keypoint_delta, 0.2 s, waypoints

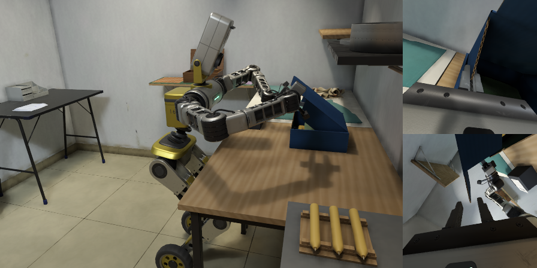R 368 285 1257, 33 2 94, -55 82 18, 34. L 526 419 1525, 95 17 -27, -25 -10 -96, 3. Base. Camera 1307, -1 34 94, 100 4 0

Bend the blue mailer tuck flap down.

R501501500499496501497495502 L500500500502502504499501496 B500500500
